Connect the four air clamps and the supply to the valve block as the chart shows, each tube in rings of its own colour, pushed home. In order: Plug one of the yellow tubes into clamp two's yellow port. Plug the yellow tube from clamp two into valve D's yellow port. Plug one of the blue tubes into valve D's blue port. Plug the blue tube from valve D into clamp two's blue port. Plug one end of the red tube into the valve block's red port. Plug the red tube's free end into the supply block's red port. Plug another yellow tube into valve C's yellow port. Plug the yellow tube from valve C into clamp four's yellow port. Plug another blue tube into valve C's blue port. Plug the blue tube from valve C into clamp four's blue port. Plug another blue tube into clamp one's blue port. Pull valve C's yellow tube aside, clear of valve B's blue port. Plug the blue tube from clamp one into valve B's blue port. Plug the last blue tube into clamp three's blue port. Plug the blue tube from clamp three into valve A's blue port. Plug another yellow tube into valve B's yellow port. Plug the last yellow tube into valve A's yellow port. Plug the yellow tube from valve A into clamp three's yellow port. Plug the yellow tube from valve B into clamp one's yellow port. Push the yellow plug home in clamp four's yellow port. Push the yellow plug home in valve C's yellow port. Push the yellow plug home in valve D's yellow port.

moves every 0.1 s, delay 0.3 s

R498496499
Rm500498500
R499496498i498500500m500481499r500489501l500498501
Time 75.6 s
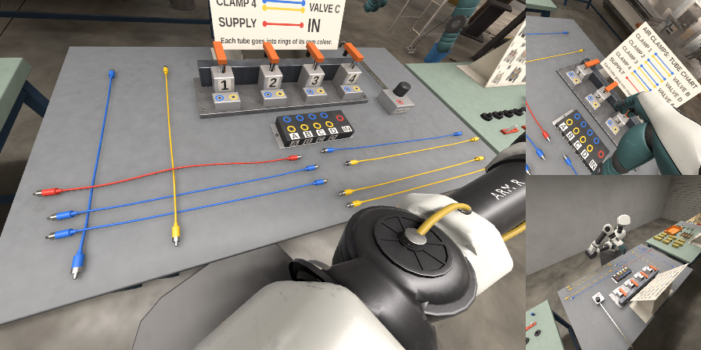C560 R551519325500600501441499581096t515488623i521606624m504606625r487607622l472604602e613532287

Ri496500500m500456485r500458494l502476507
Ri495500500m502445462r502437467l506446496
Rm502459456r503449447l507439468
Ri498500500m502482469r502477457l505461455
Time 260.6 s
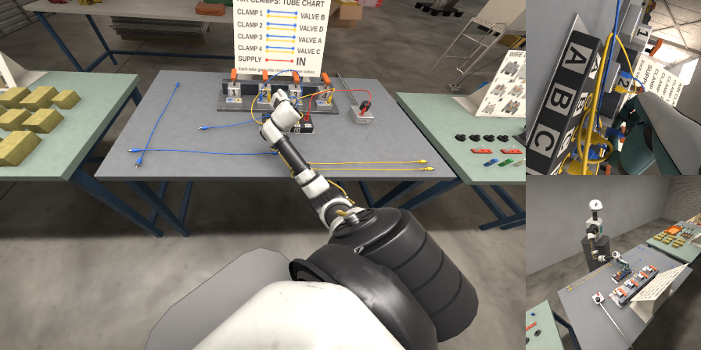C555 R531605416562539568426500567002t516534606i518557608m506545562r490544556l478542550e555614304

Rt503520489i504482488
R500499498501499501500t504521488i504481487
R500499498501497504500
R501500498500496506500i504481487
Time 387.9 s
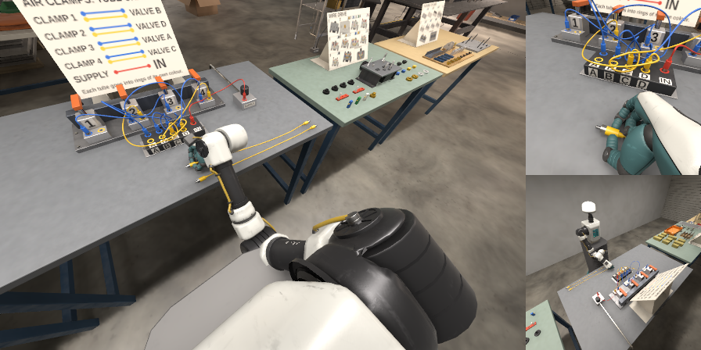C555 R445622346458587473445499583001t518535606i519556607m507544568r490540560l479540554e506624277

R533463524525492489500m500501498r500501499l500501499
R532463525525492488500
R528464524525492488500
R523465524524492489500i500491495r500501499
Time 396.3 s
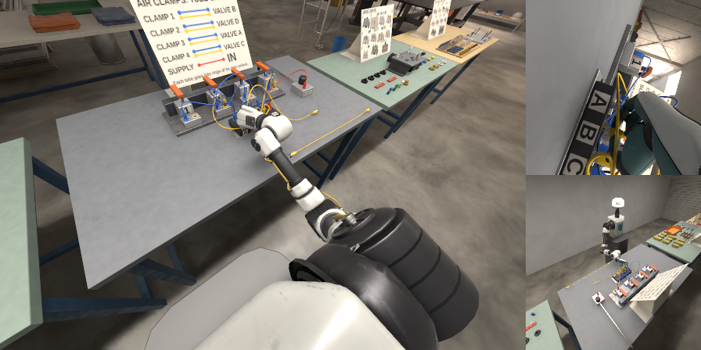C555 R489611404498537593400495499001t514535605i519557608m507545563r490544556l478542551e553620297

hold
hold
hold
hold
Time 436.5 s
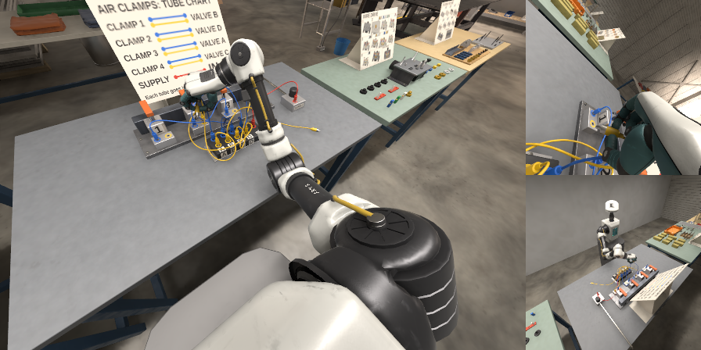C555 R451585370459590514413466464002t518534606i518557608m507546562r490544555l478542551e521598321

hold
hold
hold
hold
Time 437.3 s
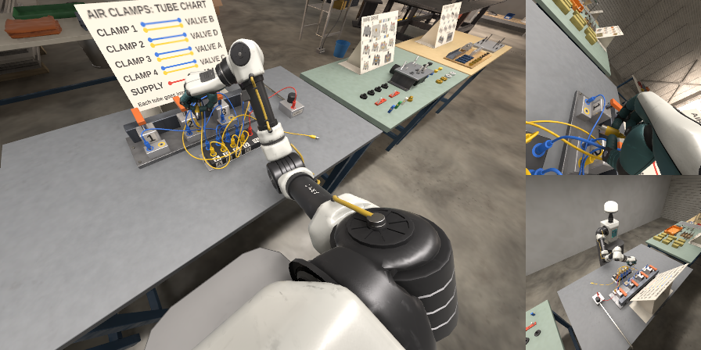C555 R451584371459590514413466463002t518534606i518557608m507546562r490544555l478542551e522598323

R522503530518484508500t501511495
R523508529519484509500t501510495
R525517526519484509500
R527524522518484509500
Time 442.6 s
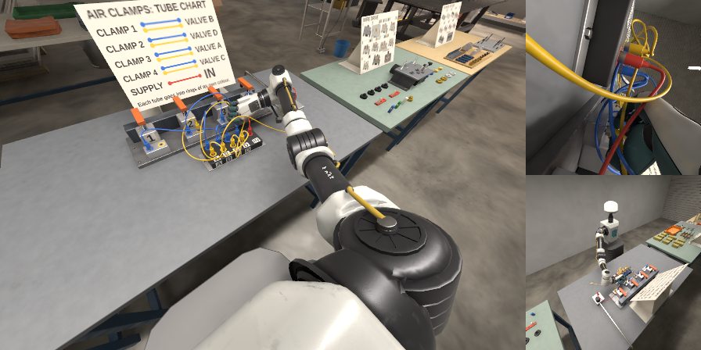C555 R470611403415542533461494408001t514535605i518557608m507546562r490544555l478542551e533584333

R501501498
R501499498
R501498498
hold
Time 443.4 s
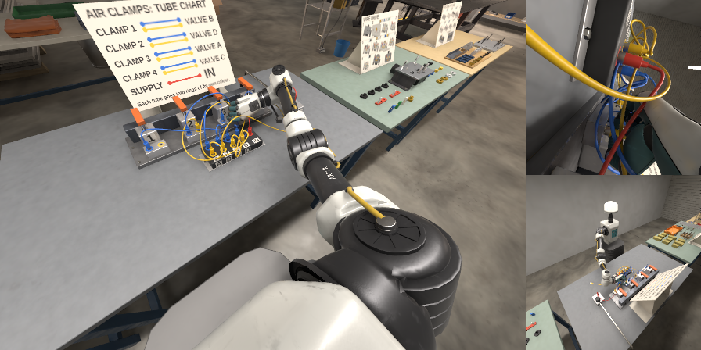C555 R470610402416542533461494408001t515535606i518557609m507546562r490544555l478542551e534585332

hold
Rt505520488m500500501r500500501
Rt504514493i503487491m500499503r500498502l501500501
Rt503503499i501500497m500499506r500498503l501498503
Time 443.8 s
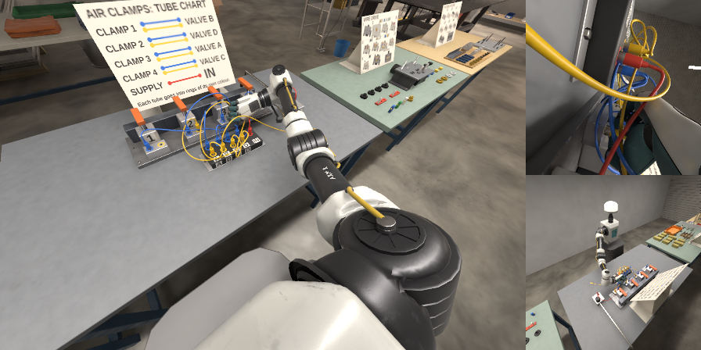C555 R470610402416542533461494408001t515535606i518557609m507546562r490544555l478542551e534585332

Rt502494501i499509499m500498508r500496507l501497508
Rt502492501i499510499m500499505r500498508
Rt502491502i499509500m500500506
R499497497t501495500i499504500r500501503
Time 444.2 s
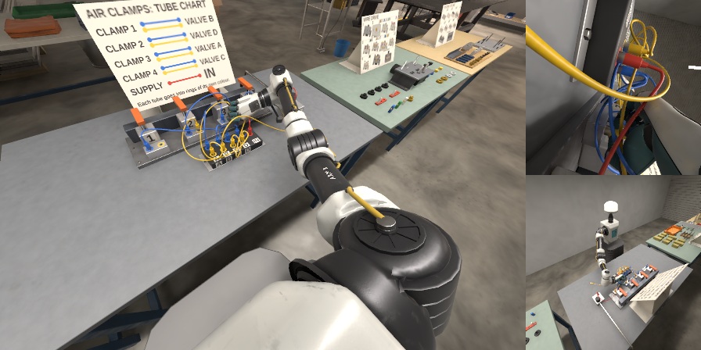C555 R470610402416542533461494408002t516535606i519558608m507544567r490542558l478540553e534585332

Ri500500501l500500501
R500497497t500501499i500499500r500500501
R503496497
R507494495
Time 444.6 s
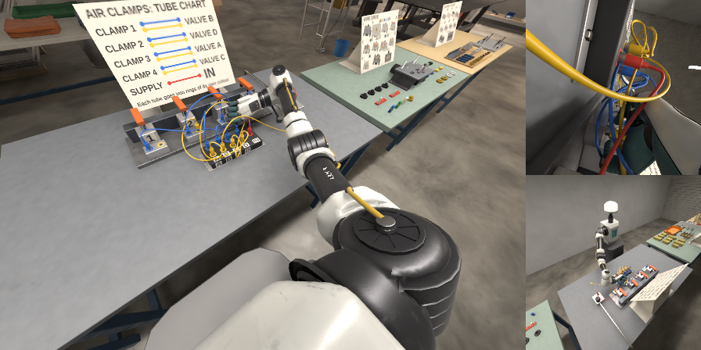C555 R470611402416542533461494408015t518526607i517568607m507544574r490540565l479539559e534585332

R512491493
R515488492500501500500
R515482496499502499500
R515476500498504497500
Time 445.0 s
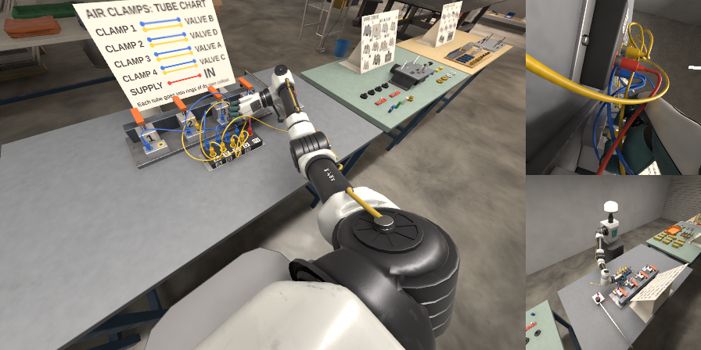C555 R472609401416542533461494408014t518527606i517567608m507544574r490540566l478539560e536586331

R518471507496509494500
R522470513494514491500
R526470517493518489500
R528471519492521489500
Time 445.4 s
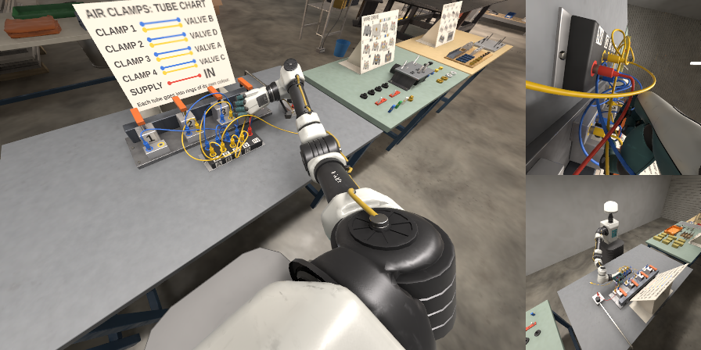C555 R479602401419546536456494410013t518527606i517567608m507544574r490540566l478539560e543588330

R530474518491523489500
R530476517491524490500
R529479515492525491500
R530481514492526492500
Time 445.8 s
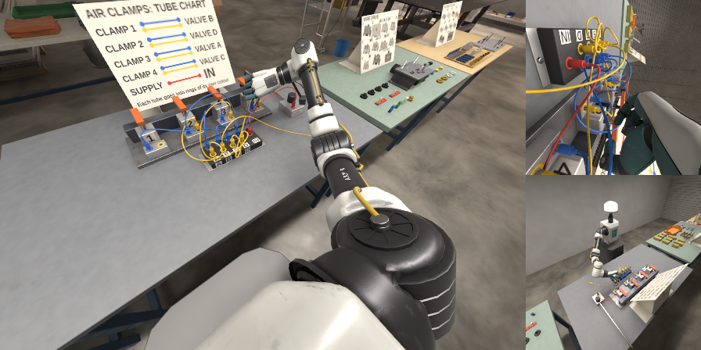C555 R491591410439561550433493426013t518527606i517567608m507544574r490540566l478539560e550584331

R531484511492526493500
R531485509493526493500
R531489506493526493500
R530492504493526494500
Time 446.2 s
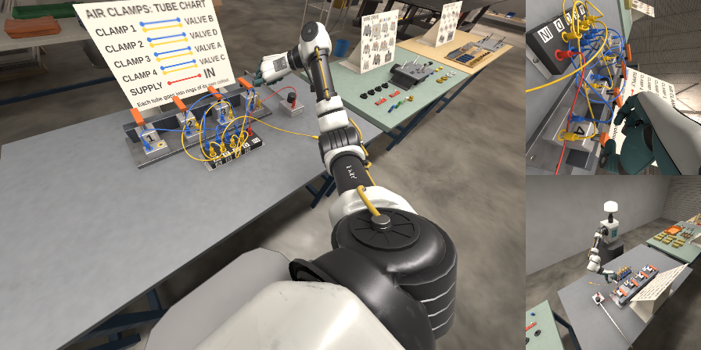C555 R505584417467574558410495456013t518527606i517567608m507544574r490540566l478539560e554581331

R529494502494526495500
R527495501496524495500
R524496500497522495500
R521496499497519496500
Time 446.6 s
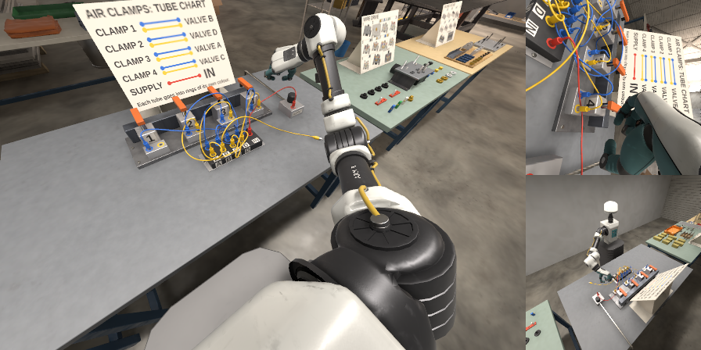C555 R519581420496582557400501492013t518527606i517567608m507544574r490540566l478539560e558580331

R517497498498516497500
R514497497499513497500
R508498497500508498500
R502498498500503499500
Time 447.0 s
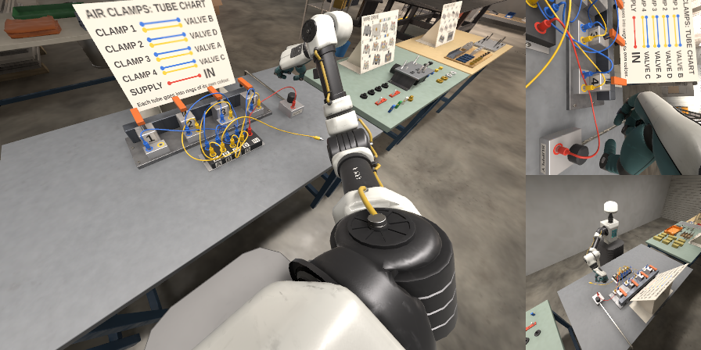C555 R529580420517585550403506522013t518527606i517567608m507544574r490540566l478539560e560580329

hold
hold
hold
hold
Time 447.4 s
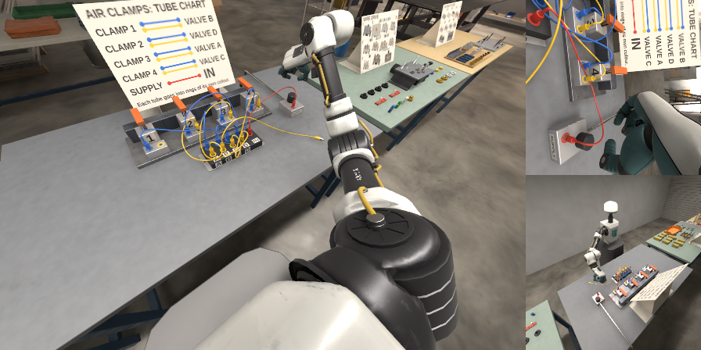C555 R533580420524584548405509532013t518527606i517567608m507544574r490540566l478539560e560581329

B498500502
B489502510
B476504521
B462505533
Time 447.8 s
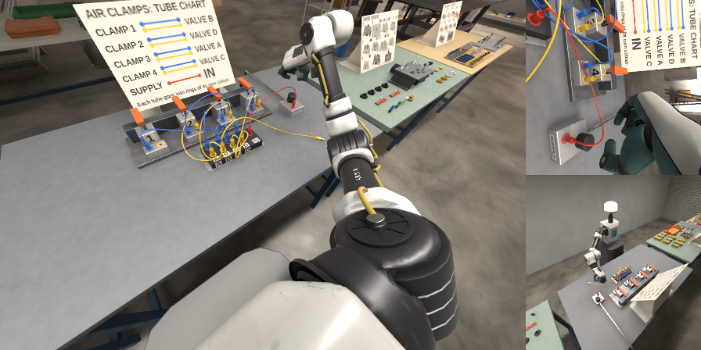C555 R532580420524584548405509531013t518527606i517567608m507544574r490540566l478539560e560581329

B450506544
B442507551
B439507554
B439506553
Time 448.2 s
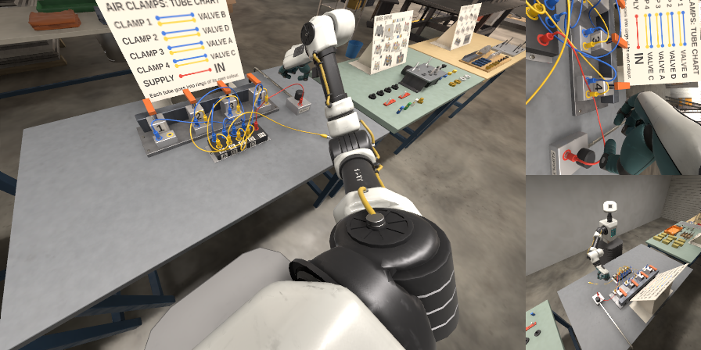C555 R533580419524585548405509531013t518527606i517567608m507544574r490540566l478539560e563581329

B443506550
B453505542
B464505532
B478503520
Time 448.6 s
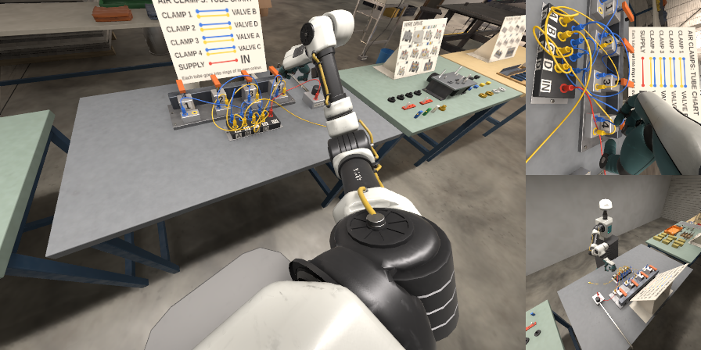C555 R533580420524584548405509531013t518527606i517567608m507544574r490540566l478539560e561581331

hold
hold
hold
hold
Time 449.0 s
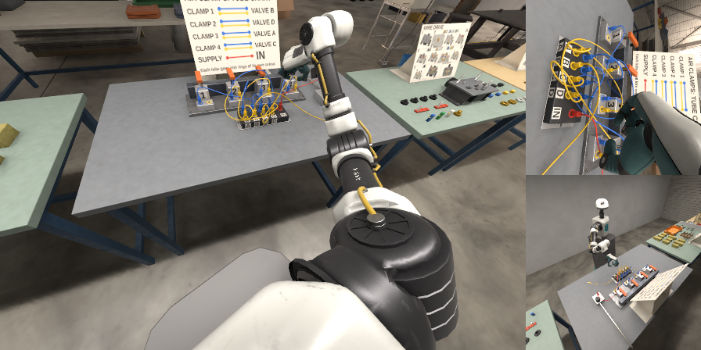C555 R532580421524584548405509531013t518527606i517567608m507544574r490540566l478539560e559581331

hold
hold
hold
hold
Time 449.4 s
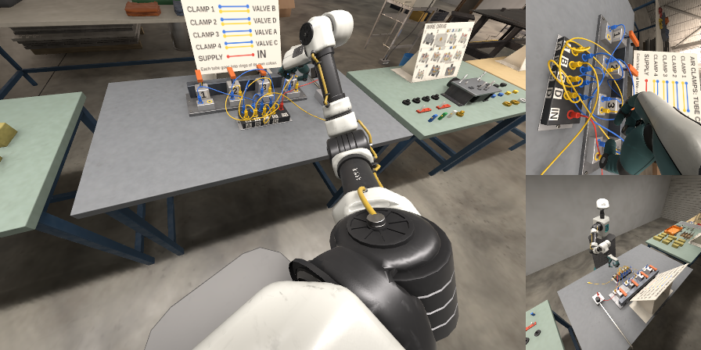C555 R532580420524585548405509531013t518527606i517567608m507544574r490540566l478539560e560581329

hold
hold
hold
hold
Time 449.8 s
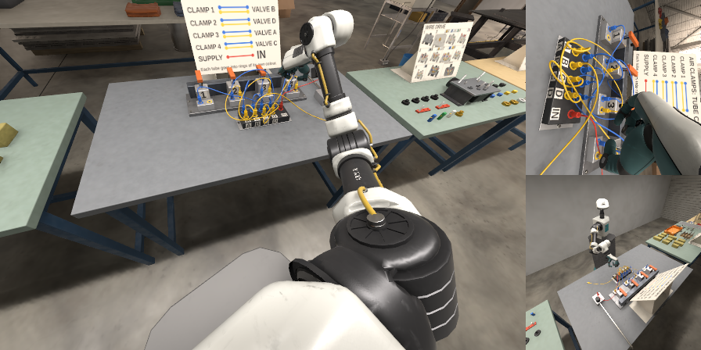C555 R532580420524584548405509531013t518527606i517567608m507544574r490540566l478539560e560581329

R507498497499506499500
R514498496498512497500
R521498495498518496500
R525498493498522495500
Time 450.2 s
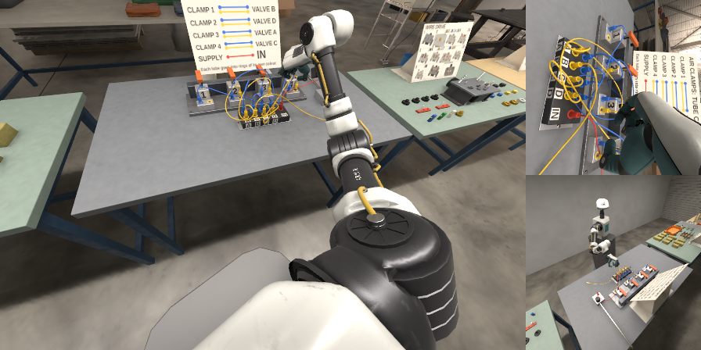C555 R533580420524585548406509532013t518527606i517567608m507544574r490540566l478539560e560581329

R531498491498525494500
R535498489497527494500
R538498488498529494500
R539499487499529494500
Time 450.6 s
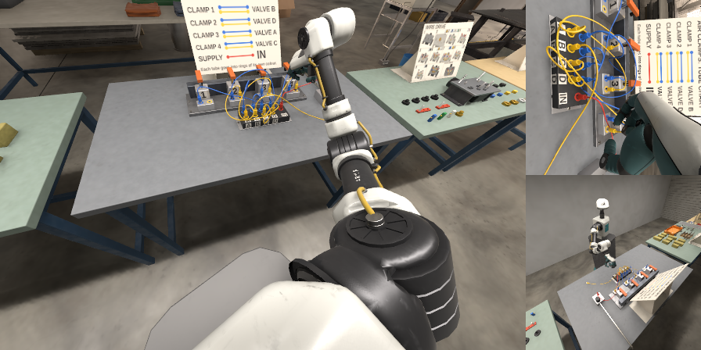C555 R543580418541584536419515556013t518527606i517567608m507544574r490540566l478539560e560582328

R540499485499529494500
R540499484499528494500
R540500484500529494500
R540503484501529494500
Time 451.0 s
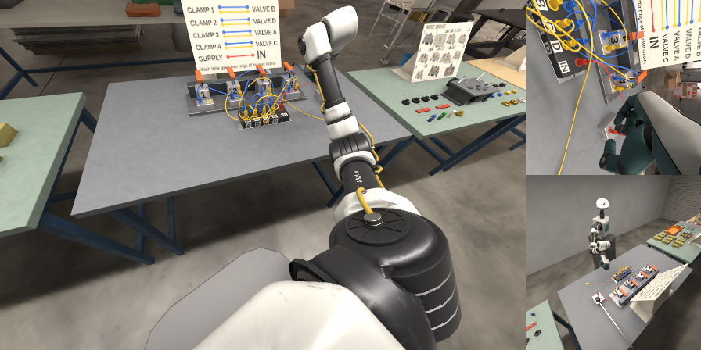C555 R560580413557581513449522583013t518527606i517567608m507544574r490540566l478539560e562583328

R537507484501529494500
R536511485502529494500
R533518489503528495500
R530525493505528495500
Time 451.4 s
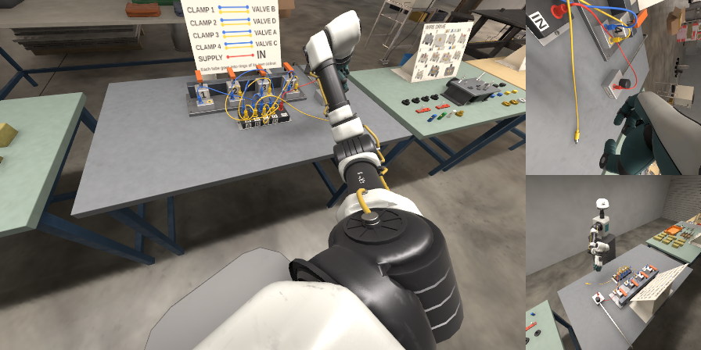C555 R577582406563577488489524596013t518527606i517567608m507544574r490540566l478539560e565583326

R523536499507526496500
R516543504508522497500
R509544510510518499500
R504538513511514499500
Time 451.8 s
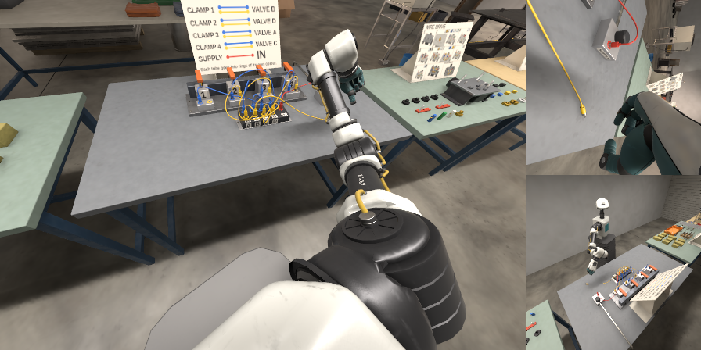C555 R590591401558574467530518594013t518527606i517567608m507544574r490540566l478539560e566584325

R500530515510510499500
R498522514509506499500
R498511508506503500500
hold
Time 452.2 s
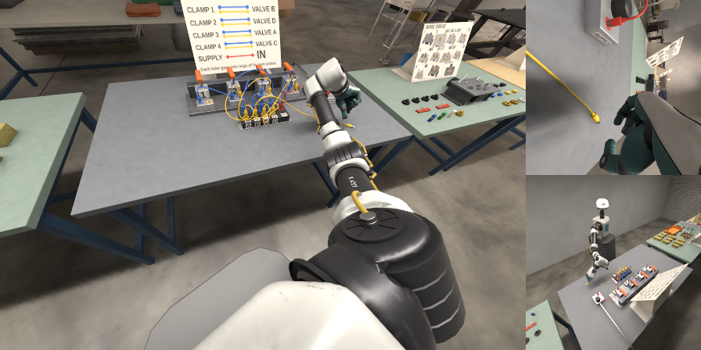C555 R593609406551578463553506585013t518527606i517567608m507544574r490540566l478539560e560589325

hold
hold
R503490494499501501500
R507483489497501502500
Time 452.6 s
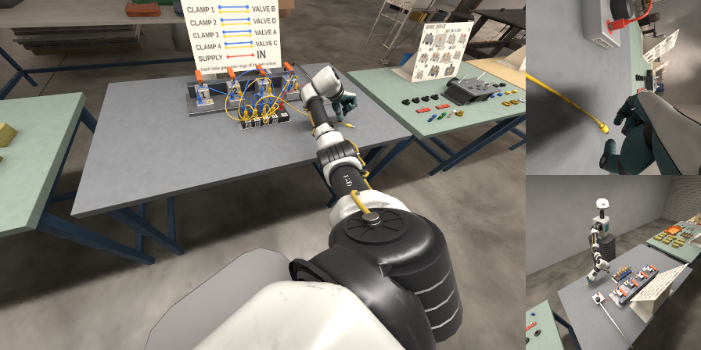C555 R593613410549580466557500582013t518527606i517567608m507544574r490540566l478539560e555589327

R513482487498498505500
R517488489499494506500
R521497495500488502500
R521505501501485498500
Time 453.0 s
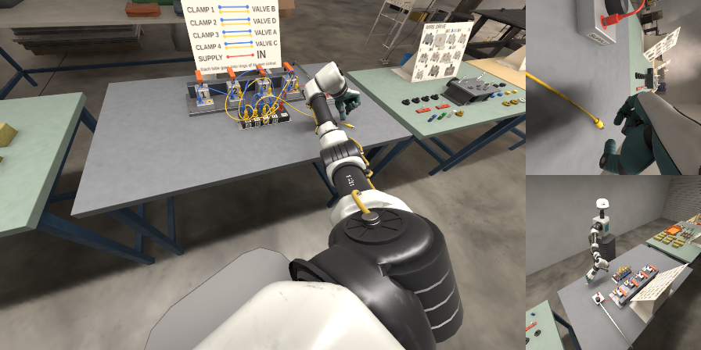C555 R595610407547580464557503582013t518527606i517567608m507544574r490540566l478539560e557588326

R515510506502486496500
R508511508504489496500
R502508505503493498500
hold
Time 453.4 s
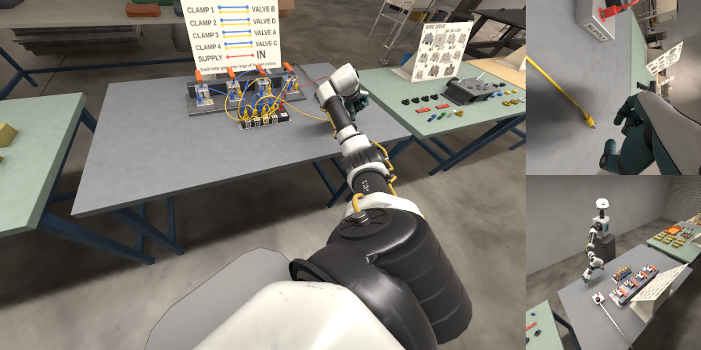C555 R603610407552581472542504591013t518527606i517567608m507544574r490540566l478539560e571587321

hold
hold
R500505499501504500500
R499513500501508500500
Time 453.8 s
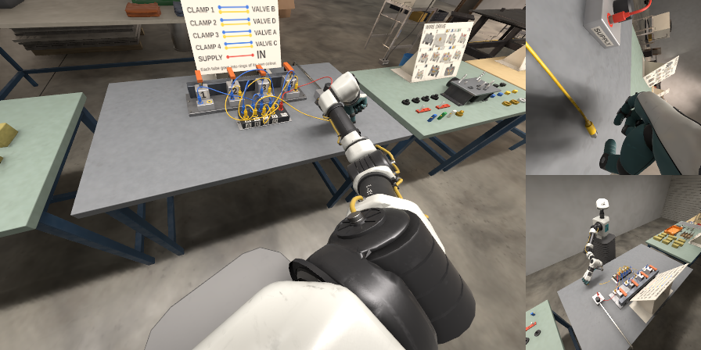C555 R604613410556580479534500594013t518527606i517567608m507544574r490540566l478539560e576588317

R497520500500507500500
R497521499500504499500t500504500i501495500
R499518498
R500512498t500504500
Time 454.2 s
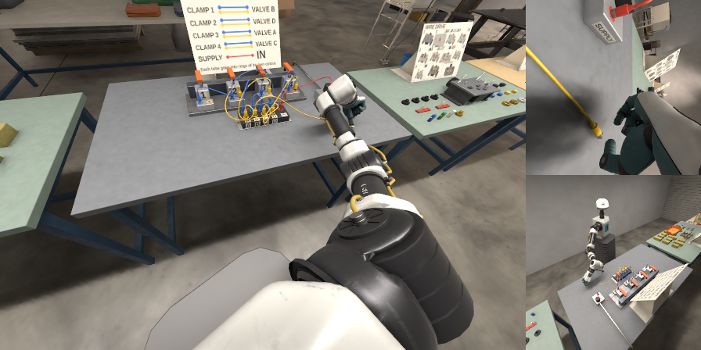C555 R604617410554581476541500591013t518527606i517567608m507544574r490540566l478539560e572590319

R501505498i500495500
Rt500502500
Rt500502500i500496500
Rt500503500i501495500
